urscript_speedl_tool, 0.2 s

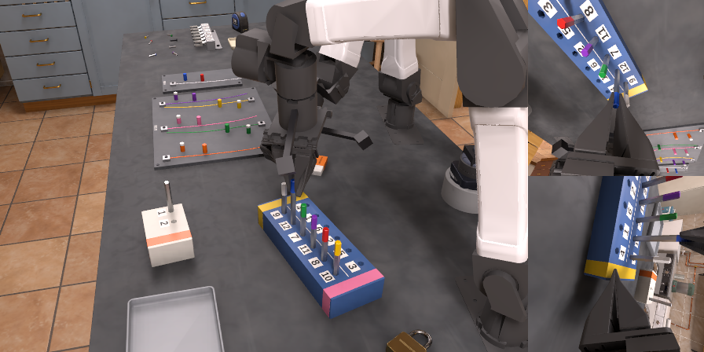R 50 507 707, -36 53 -77, -22 -85 -48, 0. L 35 436 625, 6 99 14, -95 1 30, 7. Camera 555, -1 56 83, 100 2 0

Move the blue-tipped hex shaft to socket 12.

speedl(in_tool([0.000, 0.000, 0.000, 0.00, 0.00, 0.00]), a=5) # right
rq_move(255) # right
speedl(in_tool([0.001, 0.003, 0.013, 0.02, 0.01, 0.00]), a=5) # left
rq_move(255) # left
